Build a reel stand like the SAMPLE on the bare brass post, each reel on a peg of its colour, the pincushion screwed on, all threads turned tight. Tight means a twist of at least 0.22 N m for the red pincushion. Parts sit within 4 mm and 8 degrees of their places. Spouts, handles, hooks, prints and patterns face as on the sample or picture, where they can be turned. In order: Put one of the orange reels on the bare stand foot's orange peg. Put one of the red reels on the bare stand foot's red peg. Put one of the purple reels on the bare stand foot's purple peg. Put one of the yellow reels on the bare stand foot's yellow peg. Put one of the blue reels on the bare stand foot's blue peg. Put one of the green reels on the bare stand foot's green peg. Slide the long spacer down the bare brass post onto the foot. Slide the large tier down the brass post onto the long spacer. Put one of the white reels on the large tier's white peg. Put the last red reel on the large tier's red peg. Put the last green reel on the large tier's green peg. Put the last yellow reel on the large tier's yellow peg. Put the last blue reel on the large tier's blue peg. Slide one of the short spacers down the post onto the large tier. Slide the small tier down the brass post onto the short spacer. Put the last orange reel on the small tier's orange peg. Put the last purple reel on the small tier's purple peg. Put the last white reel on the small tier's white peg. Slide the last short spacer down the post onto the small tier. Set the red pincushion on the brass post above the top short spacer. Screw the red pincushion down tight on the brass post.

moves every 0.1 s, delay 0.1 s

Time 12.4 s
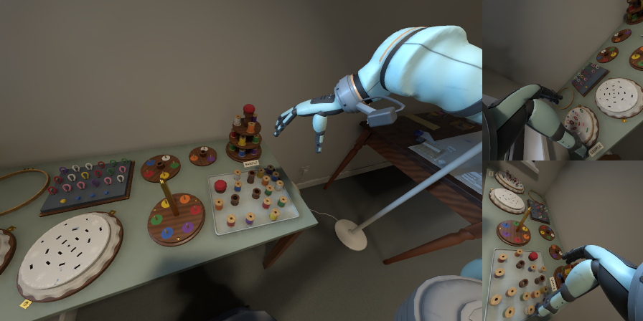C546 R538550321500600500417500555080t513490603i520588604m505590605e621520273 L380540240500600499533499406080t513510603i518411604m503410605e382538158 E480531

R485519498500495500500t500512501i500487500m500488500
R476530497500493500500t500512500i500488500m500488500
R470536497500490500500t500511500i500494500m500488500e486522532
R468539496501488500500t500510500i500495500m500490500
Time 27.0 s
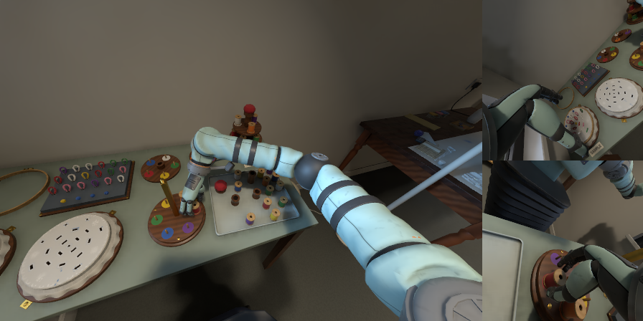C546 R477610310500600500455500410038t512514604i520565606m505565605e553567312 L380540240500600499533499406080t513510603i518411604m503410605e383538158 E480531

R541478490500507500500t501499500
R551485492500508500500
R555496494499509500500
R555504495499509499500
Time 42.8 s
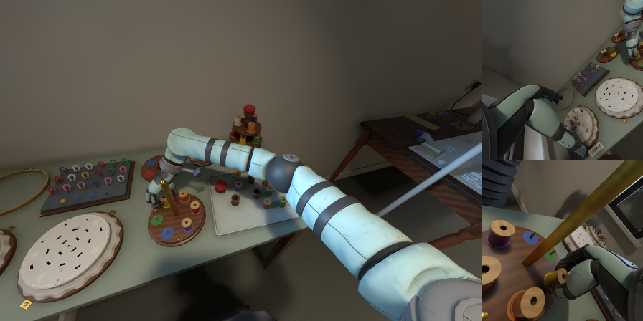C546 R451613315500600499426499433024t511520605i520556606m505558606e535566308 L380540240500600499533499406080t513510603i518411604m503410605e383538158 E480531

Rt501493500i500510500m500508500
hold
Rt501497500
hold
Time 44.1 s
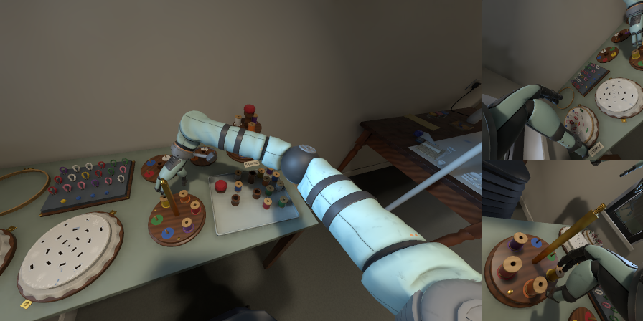C546 R465602321500600500429500430040t512513605i520566606m505566606e549561313 L380540240500600500533499406080t513510603i518411604m503410605e383538158 E480531

R553500518500496499500
R553504516499497499500
R553507515499497500500e536499498
R552509514500497500500
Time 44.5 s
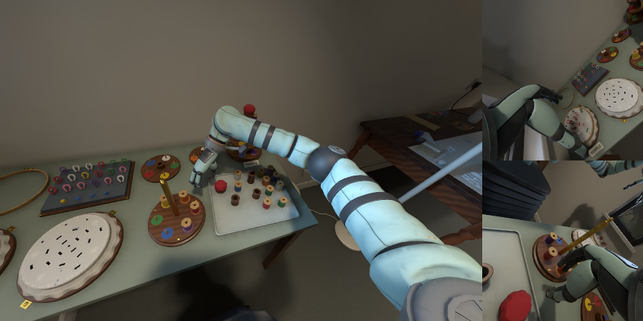C546 R487603329500600500432500426040t512513605i520566606m505566606e567561313 L380540240500600500533499406080t513510603i518411604m503410605e383538158 E480531

R550511512500498499500
R543512510500498499500
R529509506
R515505502
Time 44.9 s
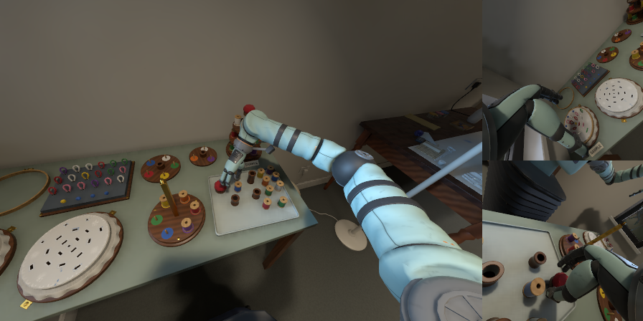C545 R505608334500600500435500424040t512513605i520566606m505566606e577562311 L380540240500600500533499406080t513510603i518411604m503410605e383538158 E480531

hold
hold
hold
hold
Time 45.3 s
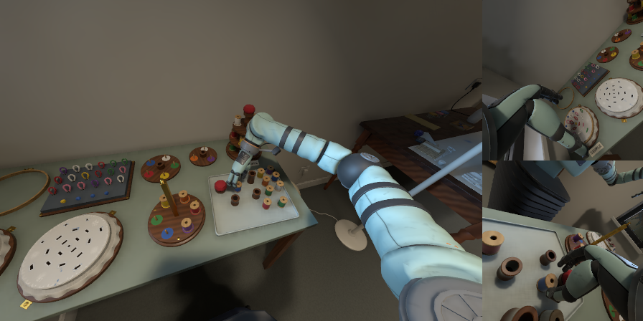C545 R509610335500600500435500424040t512513605i520566606m505566606e579563310 L380540240500600499533499406080t513510603i518411604m503410605e383538158 E480531

hold
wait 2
R500499500
hold
hold
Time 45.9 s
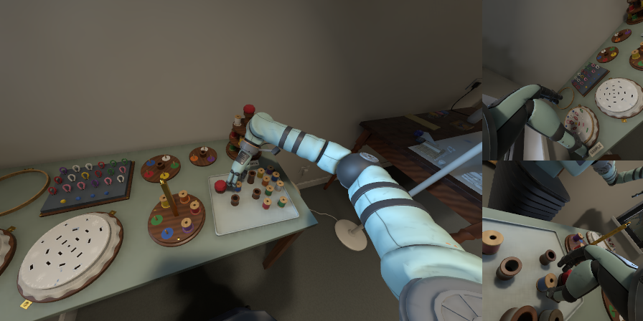C545 R509610335500600500435500424040t512513605i520566606m505566606e579563310 L380540240500600499533499406080t513510603i518411604m503410605e383538158 E480531

R501505499
R501511499t500504500i500496500m500496500
R501513499t500506500i500494500m500494500
R501512499t500506500i500494500m500494500
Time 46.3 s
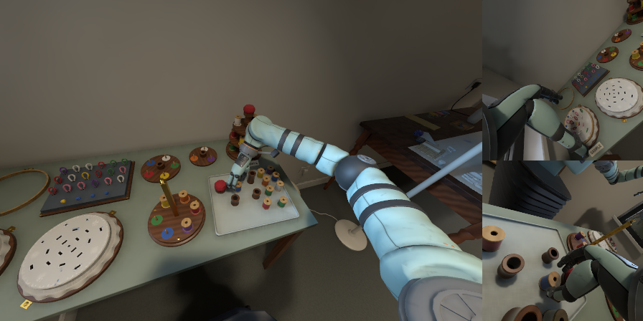C545 R509613335500600500435500424036t512515605i520564606m505564606e579564310 L380540240500600499533499406080t513510603i518411604m503410605e383538158 E480531

R501509499t500505500i500493500m500494500
R501506499t500505500i500493500m500494500
Rt500505500i500493500m500494500
Rt500505500i500493500m500494500
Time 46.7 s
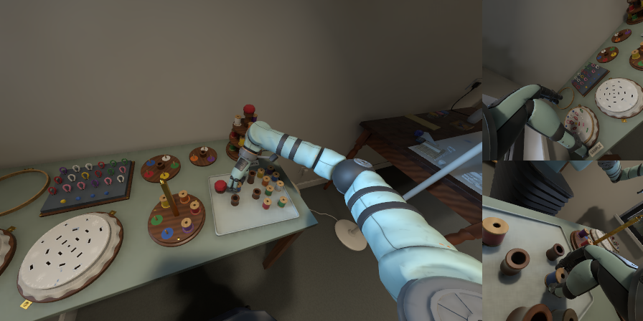C545 R509618335500600500435500424022t513521605i520556606m505557606e578567310 L380540240500600499533499406080t513510603i518411604m503410605e383538158 E480531

R501499500t500504499i500497499m500498499
Rt501511497i499496498m500496497
Rt502517494i499494497m500494496
Rt502518495i498492498m500492497
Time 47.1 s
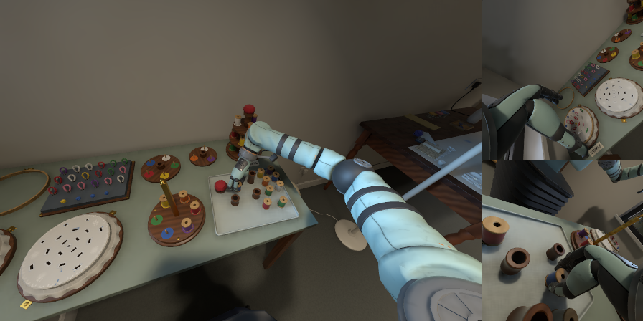C545 R509618335500600500435500424019t513522604i520554605m505555605e578567310 L380541240500600499533499406080t513510603i518411604m503410605e383538158 E480531

R500498499i498491497m500491497
R500494499500502500500
R500489497500505500500t501516495i499491497
R495481492500509500500
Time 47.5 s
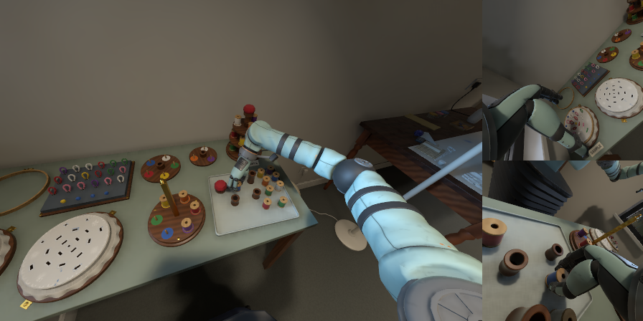C546 R509616335500600500433500426019t513522605i520553605m505555605e578567310 L380540240500600499533499406080t513510603i518411604m503410605e383538158 E480531

R489473486500512501500
R482471477500514501500
R475474468500516500500
R471479463500516500500
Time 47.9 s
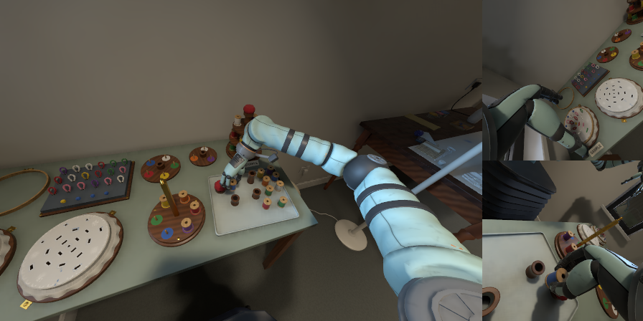C545 R500604325500600501418501442018t513522604i520553605m505555605e583562309 L380540240500600499533499406080t513510603i518411604m503410605e383538158 E480531

R470483462499516501500
R469487461499516501500
R468490461499516500500
R466493462500516500500
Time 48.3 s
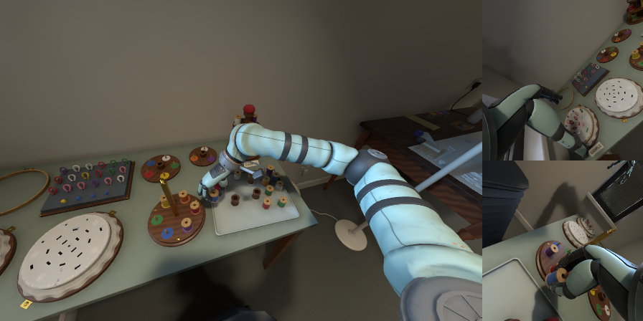C545 R488599311501600500408501461018t513522604i520553605m505555605e582560310 L380541240500600499533499406080t513510603i518411604m503410605e383538158 E480531

R464496463500516501500
R462501467500516501500
R460506472500516501500
R461512480500515501500
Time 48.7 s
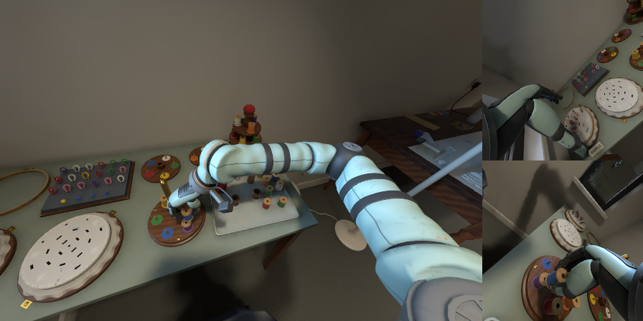C545 R472599296501600500401501485018t513522604i520553605m505555605e569558314 L380541240500600499533499406080t513510603i518411604m503410605e383538158 E480531

R464515488500514501500
R476512495500511501500
R490507499500507500500
R498503501
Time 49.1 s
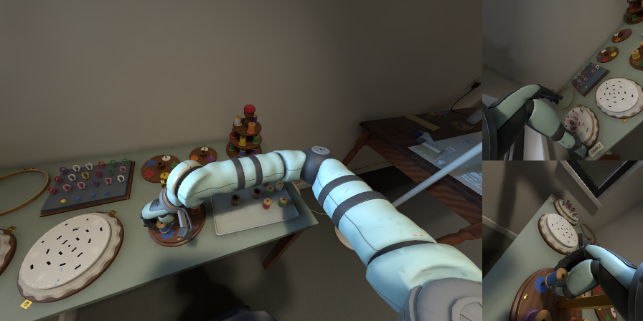C545 R459605291500600500400500503018t513522604i520553605m505555605e553563313 L380541240500600499533499406080t513510603i518411604m503410605e383538158 E480531

hold
hold
hold
R501500499
R501501499501500501500
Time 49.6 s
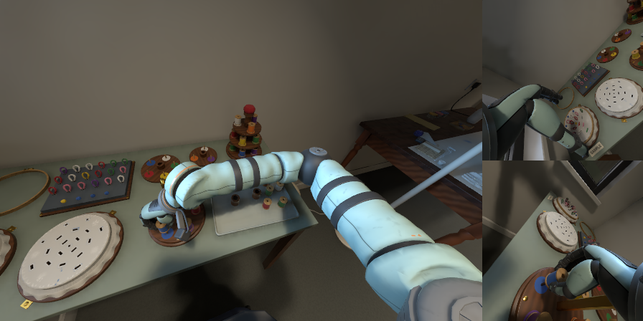C545 R458606291500600500400500505018t513522604i520553605m505555605e552563313 L380541240500600499533499406080t513510603i518411604m503410605e383538158 E480531

R501503499
R502504499
R502504499
R501504500
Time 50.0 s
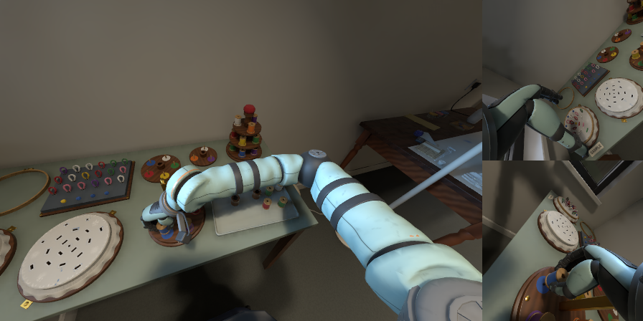C545 R458608291500600500400500505018t513522604i520553605m505555605e552565313 L380541240500600499533499406080t513510603i518411604m503410605e383538158 E480531

R501504500
R501504499
R501504499
R501504499
